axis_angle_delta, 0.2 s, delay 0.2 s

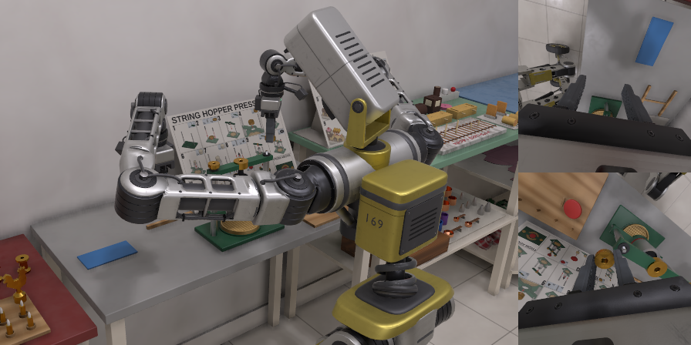R 437 -77 258, 0 0 -100, -67 74 0, 29. L 384 332 231, 0 0 -100, 100 -6 0, 59. Base. Camera -699 970 854, 68 -60 -42, -65 -76 3

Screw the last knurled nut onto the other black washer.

right position: -0.9 1.5 0.0; rotation: -0.03 -0.26 -0.96 0.2; gripper: 0.0
left position: 0.0 0.0 0.0; rotation: 0.30 0.78 0.55 0.1
base: 0.0 0.0 0.0
